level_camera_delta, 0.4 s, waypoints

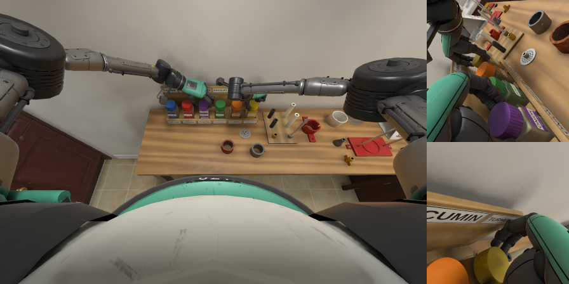R 189 517 456, 28 96 1, 67 -21 71, 47, tips 14 12 124, 24 75 125, 6 74 125, -10 42 56, -22 42 51. L -45 517 453, 24 96 17, -96 20 19, 47, tips 15 -15 125, 25 -77 126, 6 -76 125, -10 -42 56, -22 -42 51. Base. Head 0 63. Camera 1433, 0 90 44, 100 0 0

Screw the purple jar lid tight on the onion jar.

R500500500500500500506t501500500i500505500m501507500r500499506l501497508 L500500500500500500507t500503500i500496500m500495500r500501508l500502505 B500500500
